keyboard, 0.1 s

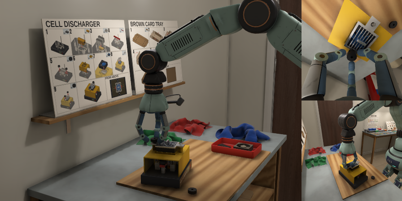R 8 355 1160, 0 100 0, -28 0 -96, 34, tips 0 -25 146, 21 12 146, -22 12 146. Base. Camera 495, 0 20 98, 100 1 0

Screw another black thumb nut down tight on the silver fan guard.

> q13 x1 thumb 0 2 0 index -1 -1 0 middle 2 -1 0
